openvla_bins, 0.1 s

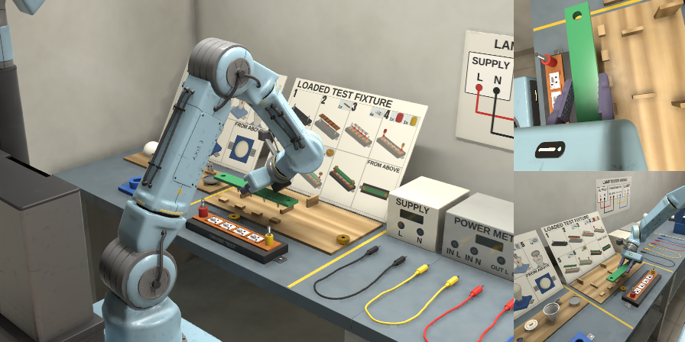R 0 34 1655, -54 40 74, 70 -28 66, 35. Camera 736, -1 -93 -37

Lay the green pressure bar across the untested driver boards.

120 133 112 128 128 128 90
